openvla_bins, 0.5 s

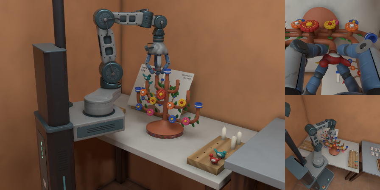R 80 -130 1679, -2 95 30, -9 -30 95, 33, tips 0 -26 157, 26 0 157, 0 26 157, -26 0 157. Base. Camera 712, 2 -95 -30

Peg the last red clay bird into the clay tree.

136 92 101 128 128 128 71 128 125 129 130 128 128 128 131 129 125 128 128 128 128 128
